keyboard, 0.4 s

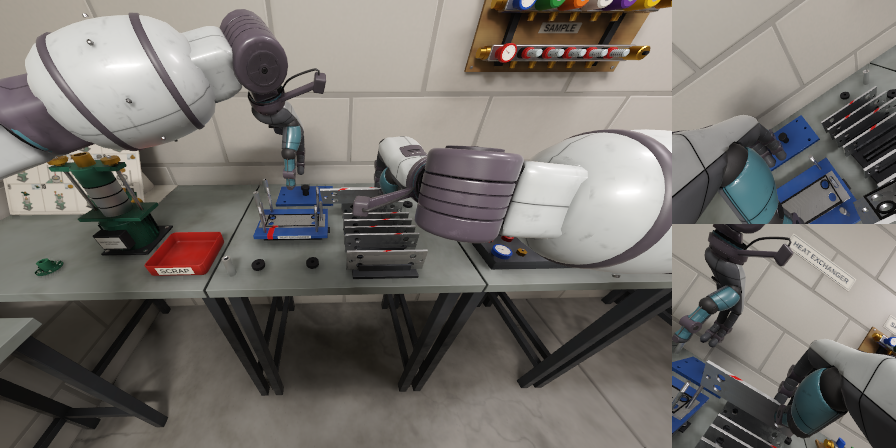R 101 226 422, -1 81 58, -2 -58 81, 0, tips 22 48 153, 30 68 154, 5 67 154. L -102 237 512, 1 99 -13, 0 -13 -99, 84, tips 21 -5 153, 30 -110 155, 5 -110 155. Base. Head -1 37. Camera 1231, 0 61 79, 100 0 0

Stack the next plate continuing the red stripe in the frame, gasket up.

R> a37 r1 w25 i17 L> d46 r39 w14 k16 q1 thumb 0 -1 0
